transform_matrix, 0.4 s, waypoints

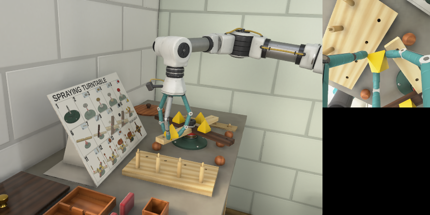R 591 52 907, 0 0 -100, 6 -100 0, 41, tips 0 -26 199, 24 14 199, -24 14 199. Base. Camera 324 855 1270, 34 -89 -30, -93 -37 5
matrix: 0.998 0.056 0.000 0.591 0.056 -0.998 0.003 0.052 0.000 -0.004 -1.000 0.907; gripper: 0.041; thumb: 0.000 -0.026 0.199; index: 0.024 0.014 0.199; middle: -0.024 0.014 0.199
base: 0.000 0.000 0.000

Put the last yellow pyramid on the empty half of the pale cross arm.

matrix: 0.953 -0.304 0.000 0.592 -0.304 -0.953 0.006 0.034 -0.002 -0.005 -1.000 0.914; gripper: 0.027; thumb: 0.000 -0.020 0.197; index: 0.015 0.008 0.197; middle: -0.015 0.007 0.196
base: -0.001 0.000 -0.001
